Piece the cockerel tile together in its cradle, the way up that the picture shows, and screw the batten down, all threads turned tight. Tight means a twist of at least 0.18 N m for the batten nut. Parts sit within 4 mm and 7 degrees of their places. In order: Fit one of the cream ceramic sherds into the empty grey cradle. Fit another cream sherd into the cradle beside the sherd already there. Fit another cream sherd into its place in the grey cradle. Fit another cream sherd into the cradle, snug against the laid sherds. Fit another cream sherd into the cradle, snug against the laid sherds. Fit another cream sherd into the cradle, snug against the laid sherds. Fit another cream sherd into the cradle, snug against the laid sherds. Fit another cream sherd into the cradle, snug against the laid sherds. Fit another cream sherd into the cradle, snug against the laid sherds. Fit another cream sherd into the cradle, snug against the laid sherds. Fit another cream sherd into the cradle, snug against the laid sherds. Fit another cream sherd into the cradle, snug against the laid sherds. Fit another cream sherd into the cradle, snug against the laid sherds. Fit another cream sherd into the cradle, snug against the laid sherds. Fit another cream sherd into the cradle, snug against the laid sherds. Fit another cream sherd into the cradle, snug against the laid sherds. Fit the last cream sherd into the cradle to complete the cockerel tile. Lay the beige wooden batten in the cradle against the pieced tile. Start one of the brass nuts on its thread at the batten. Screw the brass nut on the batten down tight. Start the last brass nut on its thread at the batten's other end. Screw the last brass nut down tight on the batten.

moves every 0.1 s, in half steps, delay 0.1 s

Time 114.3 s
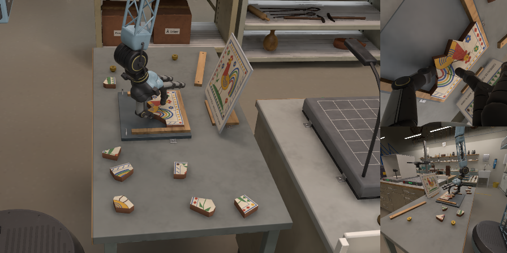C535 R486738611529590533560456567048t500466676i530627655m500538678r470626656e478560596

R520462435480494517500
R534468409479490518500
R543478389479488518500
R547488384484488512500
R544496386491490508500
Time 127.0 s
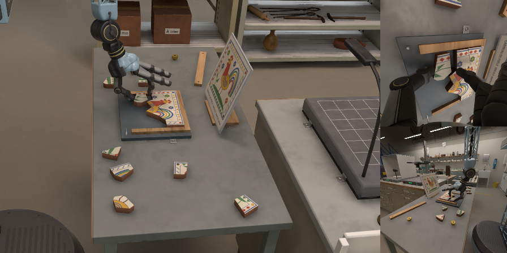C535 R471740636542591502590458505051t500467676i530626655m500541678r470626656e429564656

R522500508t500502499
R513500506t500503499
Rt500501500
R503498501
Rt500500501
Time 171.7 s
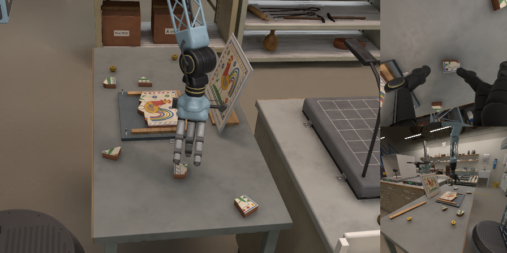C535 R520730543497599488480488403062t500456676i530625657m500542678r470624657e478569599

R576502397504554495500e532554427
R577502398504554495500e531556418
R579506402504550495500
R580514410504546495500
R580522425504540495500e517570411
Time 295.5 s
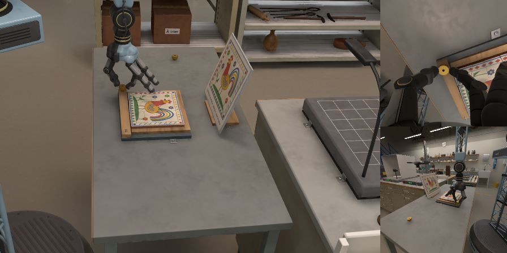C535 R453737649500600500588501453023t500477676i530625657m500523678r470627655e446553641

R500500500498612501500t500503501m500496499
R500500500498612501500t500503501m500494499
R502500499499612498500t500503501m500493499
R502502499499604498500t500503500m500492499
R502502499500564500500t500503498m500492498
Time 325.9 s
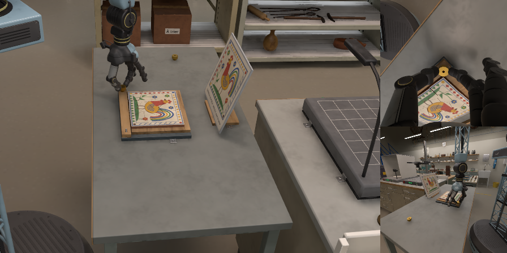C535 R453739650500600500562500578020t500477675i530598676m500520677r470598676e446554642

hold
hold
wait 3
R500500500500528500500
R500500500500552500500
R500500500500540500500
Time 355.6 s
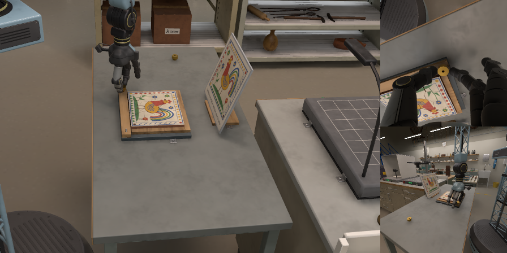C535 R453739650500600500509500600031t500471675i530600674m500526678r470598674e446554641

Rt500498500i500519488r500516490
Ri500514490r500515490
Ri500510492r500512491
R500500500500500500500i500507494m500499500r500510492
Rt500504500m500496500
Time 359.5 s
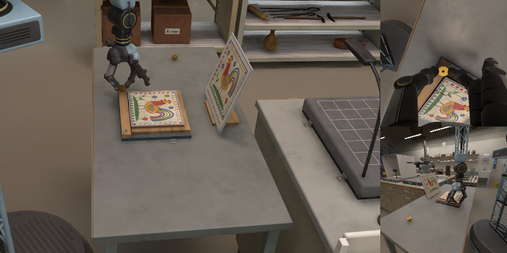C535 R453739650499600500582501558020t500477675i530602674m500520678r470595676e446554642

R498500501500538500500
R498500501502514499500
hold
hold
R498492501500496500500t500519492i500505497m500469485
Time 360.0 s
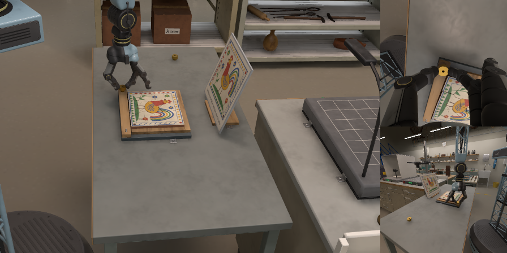C535 R453739650500600500593500536020t500477675i530602674m500520678r470595676e446554641

R498484501500488500500t500507498i500502499m500489496
R497484499500454500500t500499500i500501500m500501500
R495494496498418501500
R497496499500400500500t500492502m500506502
R500498500500398500500t500492502i500508495m500508501r500511494
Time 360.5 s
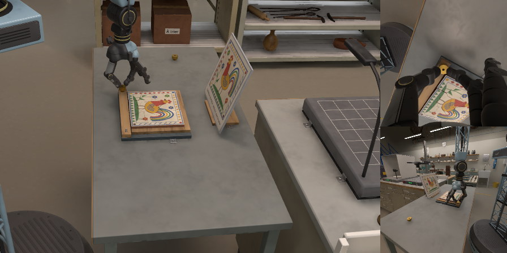C535 R453736650500600500570500572017t500478674i530602674m500519677r470595676e445552641

R499500498500398500500t500492501i500514491m500508500r500517491
R500500500500400500500t500494501i500515489r500520488
R500500500500400500500i500511492r500516489
R500500500500400500500i500509493r500512490
R500500500500402500500i500508493r500509493
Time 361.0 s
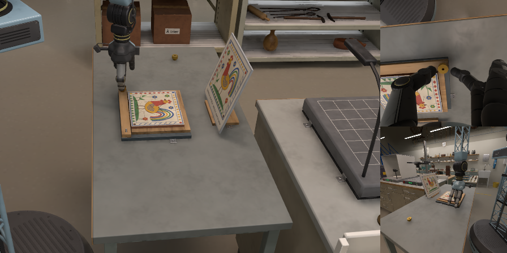C535 R453736650500600500480500598034t500470675i530617663m500527678r470617663e446552640

R500502500500402500500i500505495
R500504500500402500500i500504496r500503498
R500506500500408500500i500505496
R500504500500444500500i500503497
R500502500500482500500i500504496
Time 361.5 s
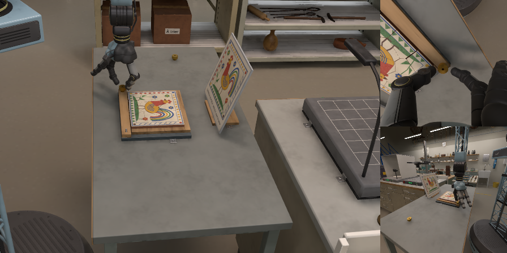C535 R453737650500600500411500546034t500470676i530622659m500528678r470624657e446553640

Ri500502498
hold
Rt500507500i500502498m500493500r500502498
hold
hold
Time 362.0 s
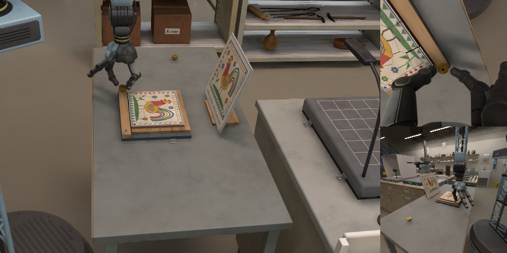C535 R453737650500600500410500543025t500474676i530625656m500523678r470626656e446553641

hold
Rt500502500
Rt500503501
Rt500504501
Rt500504500
Rt500504499
hold
Rt500503498
Rt500502497
Rt500501497
R498500501500508500500t500500498
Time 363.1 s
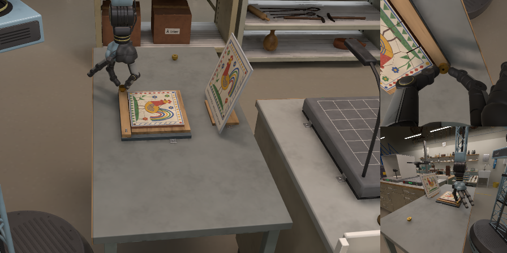C535 R453737650500600500410500543018t500479674i530626655m500521678r470626655e446553641

R498500501500548500500t500498500
R498500501500592500500t500497502
R501500497500612500500t500496503
R501500497500614500500t500496504
R500500500500612500500t500499504
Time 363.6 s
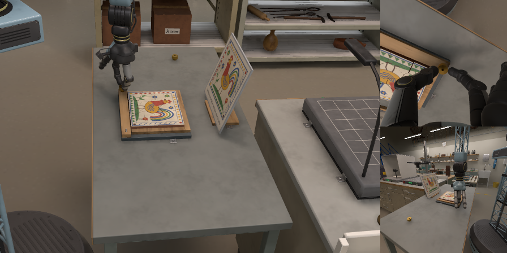C535 R453737650500600500468500595023t500475677i530626655m500521678r470626655e445553641

R500500500500612500500t500502500
R500500500500614500500
R502500499500614500500t500504497
R500500500500612500500t500504496
R500500500500612500500t500504495m500500501
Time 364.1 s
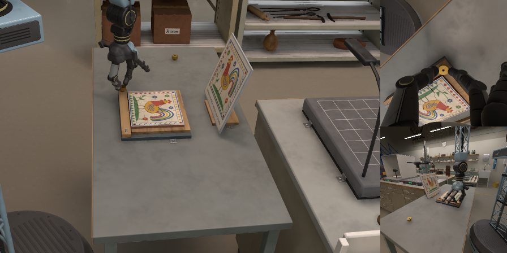C535 R453737650500600500570501572020t500478676i530626655m500521678r470626655e445553641

R500500500500614500500t500503496
R500500500500614500500t500500499m500499501
R499500498500612500500t500498502m500497500
R499500498500612500500t500497503m500496500
R499500498500612500500m500495499
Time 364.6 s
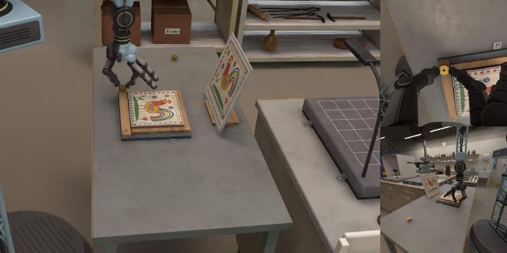C535 R453737650500600500596500471020t500478674i530626655m500522679r470626655e445553641

R498500501500604500500m500494498
R497502502498564501500m500494497
R497502502498522501500t500500501m500495497
Rm500496497
Rm500497498
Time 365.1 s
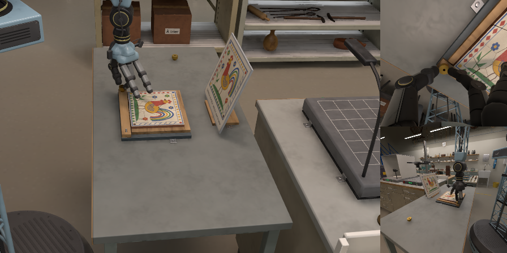C535 R453737650500600499569500427019t500477676i530626655m500520677r470626655e444553643

Rt500498500i500499501m500504501r500498502
R498500501500494500500t500494500m500509502
R498498501500486500500t500493500m500512502
R500496500501452502500m500511502
R502494499503416501500m500503501
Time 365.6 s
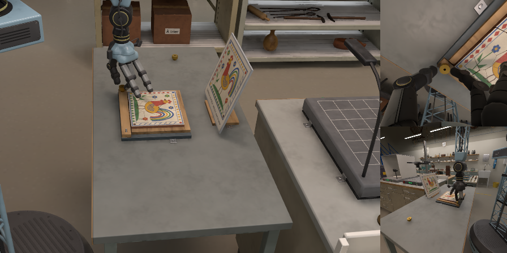C535 R453737650499600500580500440035t500471676i530625656m500530678r470625657e444552642

R503496498502400499500m500499500
R501500497500398500500m500497499
R500500500500398500500
R502500499500398500500
R501500497500398500500
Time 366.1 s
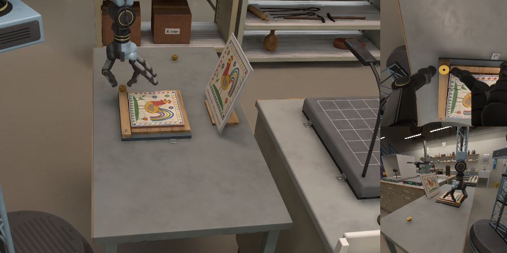C535 R453736650500600500594500533035t500470676i530625656m500529678r470624657e445552641

R500500500500398500500
R500500500500398500500
R502502499500398500500
R502510499500400500500
R500518500500406500500
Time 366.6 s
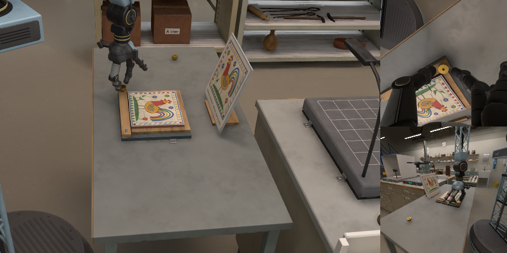C535 R453737649500600500525500597035t500470676i530625656m500529678r470624657e446553641

R500514500500442500500
R500504500500482500500
hold
hold
Rt500502500m500499500
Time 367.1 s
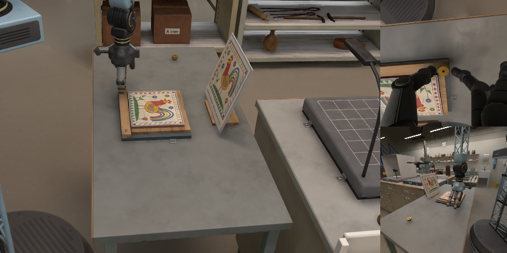C535 R453739650500600500499500600035t500470676i530625656m500528678r470624657e446554642

Rt500506500m500495500
hold
Rt500505500m500495500
Rt500501500m500495500
Rm500495500
Rt500506498i500499501m500494498
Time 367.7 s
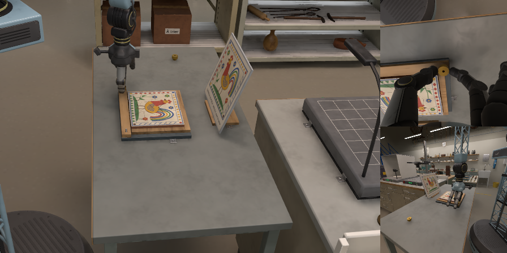C535 R453739650500600500500500600024t500474676i530625656m500522678r470624657e446554642

Rt500517494i500495505m500479491r500497503
Rt500526489i500493506m500466483r500493506
Rt500528487i500493506m500462480r500492506
Ri500492506m500462480r500492506
Rt500527488i500492506r500492506
Ri500492506r500492505
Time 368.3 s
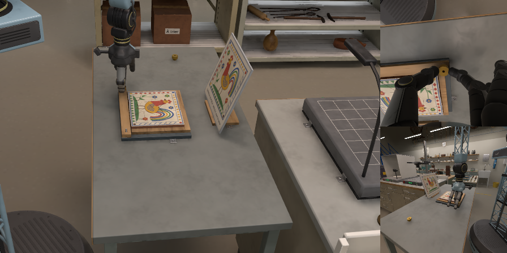C535 R453739649500600500500500600020t500477675i530616664m500521677r470615665e446554642

Ri500492505r500492505
Ri500492505r500492505
R499498503500504500500i500493504r500492505
R499498503500536500500i500493504r500492505
R499498503500570500500
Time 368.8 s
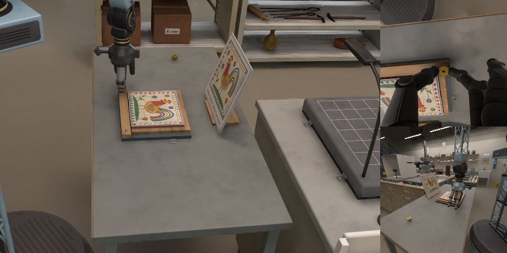C535 R453739649500600499504501600020t500477675i530604672m500521677r470603673e446554642

R501500502500586500500i500495502
R501500502502582499500
R501498502502552499500i500496501
Ri500496502
R500500500
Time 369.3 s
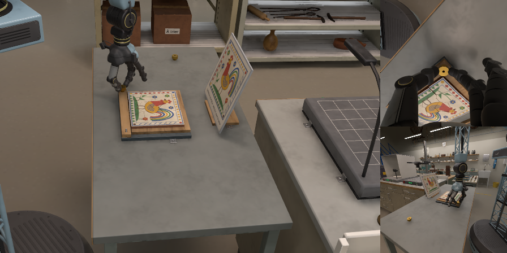C535 R453739649500600500561500579020t500477675i530596675m500521677r470599675e446554642

hold
hold
R501500502500530500500
R501500502500554500500
R500498500500540500500
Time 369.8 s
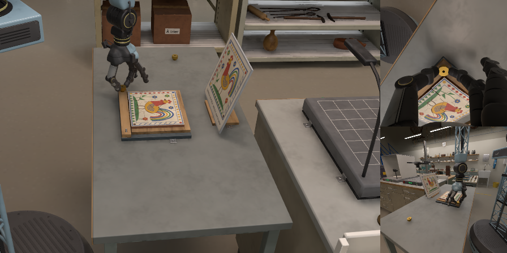C535 R453739649500600500575501566020t500477675i530594677m500521677r470599675e446554642

hold
hold
R500500500500530500500
R500500500500554500500
R500500500500540500500
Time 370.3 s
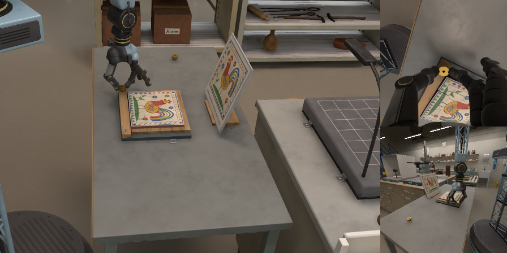C535 R453739649499600500590501544020t500478675i530594677m500521677r470599675e446554642

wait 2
Rt500520492m500469486
Rt500507498m500489497
Rt500499500m500500501
Rm500500499
Rm500500499
R500500500t500500499m500500499
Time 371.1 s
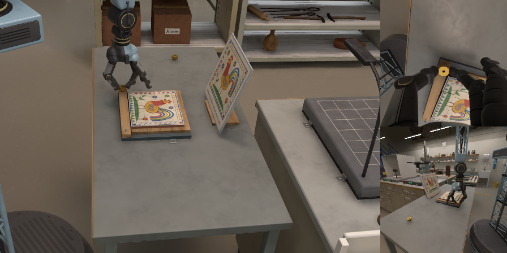C535 R453739650499600500592501538025t500475675i530594677m500524678r470599675e446554642

Rt500497500m500502500
Rt500493500i500510495m500506500r500509495
Rt500490500i500517491m500508500r500515491
Rt500493500i500520487m500506500r500519487
Ri500516489r500516488
Ri500514490
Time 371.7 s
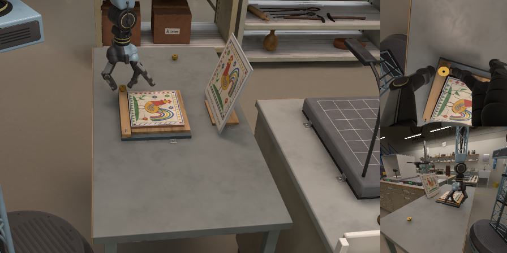C535 R453739650499600500592501538041t500467676i530614665m500531678r470617663e446554642

Rr500507494
Ri500505495
Ri500502498
hold
hold
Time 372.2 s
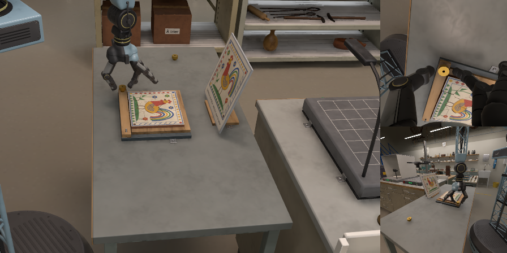C535 R453739650499600500592501538042t500466676i530624657m500532678r470624657e446554642

R500496500500498500500t500503500m500497500
R500492500502488499500m500495499
R500490500502448499500t500511497i500495504m500482495r500495504
R502492499500406500500t500501500i500501500m500499500r500501499
R500496500500388500500t500505499i500499501m500494499r500499500
R500498500500384500500t500497502i500503498m500507503r500503498
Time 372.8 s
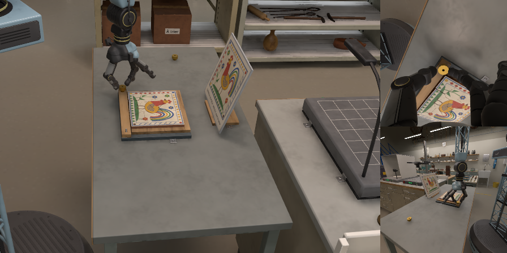C535 R453737650500600500563500578027t500472675i530623658m500522676r470623658e446553641

R500500500500384500500t500498501
R500500500500386500500
R500500500500386500500
R500500500500386500500
R500504500500386500500m500501500
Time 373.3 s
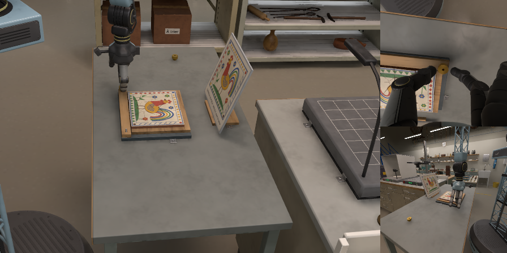C535 R453737650500600500459500591033t500470676i530625657m500527678r470625657e446553641

R500506500500394500500
R500504500500434500500
R500502500500478500500
hold
hold
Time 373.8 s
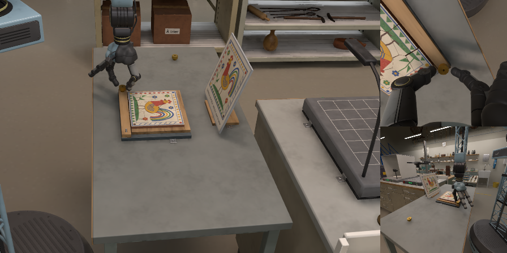C535 R453738650500600500413500549034t500470676i530625657m500528678r470625657e447554641

Rt500507500i500501499m500493499r500501498
hold
Rm500494500
Rt500504500r500501499
Rt500505500m500496500r500500501
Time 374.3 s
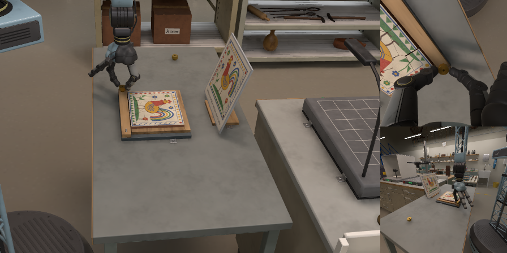C535 R453738650500600500413500550024t500475676i530626656m500523678r470625655e447554641

Rt500507500m500495500
R500500500t500508499m500493499r500500501
R498500501t500509498m500492498
Rm500491497
Rt500508496m500490496r500502498
hold
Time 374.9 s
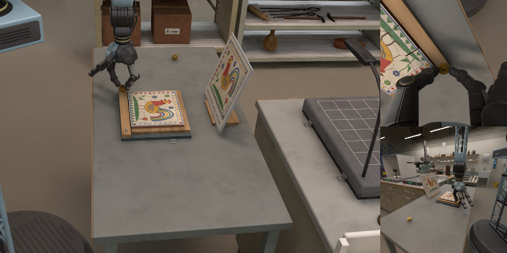C535 R453738650500600499413500550021t500477677i530626656m500521679r470625657e446553641

hold
R498502501500548500500
R498502501500598500500
R498502501500616500500
R498502501500618500500
R498502501500618500500
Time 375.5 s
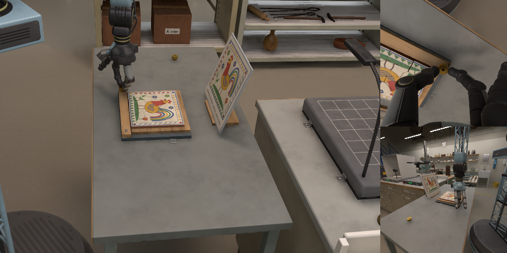C535 R453738650500600499464500593019t500478675i530626656m500520678r470625656e446553641

R498502501500618500500
R500502500500618500500
R500504500502618499500
R500504500502618499500
R500504500500618500500
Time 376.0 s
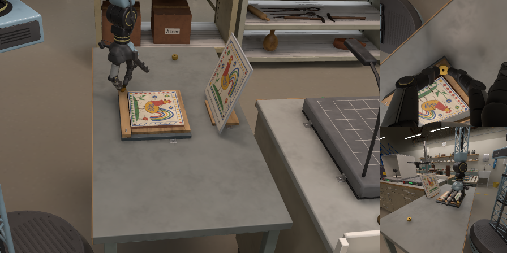C535 R453738650500600500568500573016t500480675i530626656m500519677r470625656e445553642

R500504500500618500500
R500504500500616500500
R500504500500616500500
R500504500500618500500
R499504498500618500500
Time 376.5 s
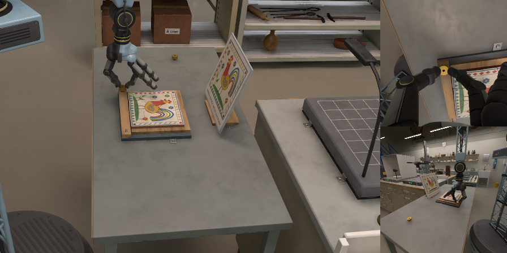C535 R453737650500600500596500472013t500482674i530626656m500519677r470625656e445553642

R498504497500610500500t500490504m500503501
R498504497500568500500t500485505m500504502
R497506499500524500500t500480506m500506503
Rt500490503
Rt500503499m500499501
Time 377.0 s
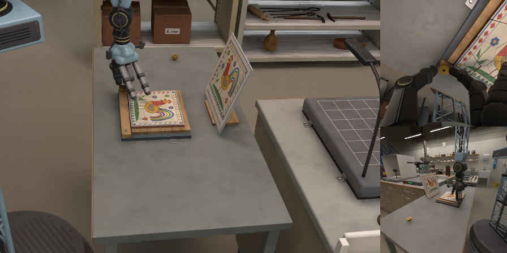C535 R453738650500600500561500420033t500468679i530626656m500525680r470625656e445554642

Rt500508497i500499501m500497498r500499500
R499498498t500504497m500501498
R500496500501490502500t500499498m500504497r500501499
R500494500501452502500t500497499m500505498r500503497
R502494499500412500500m500503500r500503497
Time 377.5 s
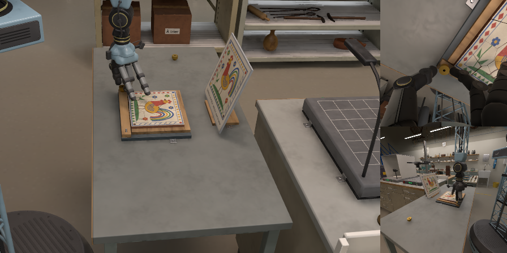C535 R453738650500600500567501426031t500472676i530625657m500526678r470621660e446553641

R502496499500394500500r500505496
R500500500500392500500m500500501
R499500498500392500500
R499500498500392500500r500503497
R500500500500394500500
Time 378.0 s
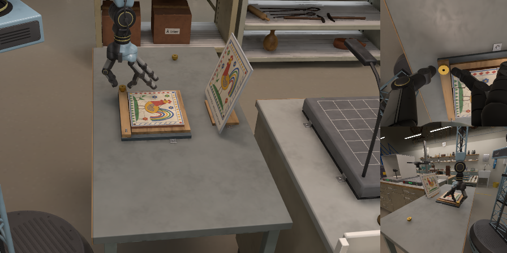C535 R453737650499600500599501517035t500470676i530625657m500529678r470624658e445552641

R502500499500394500500
R502500499500394500500
R500502500500394500500
R500510500500394500500
R500518500500400500500
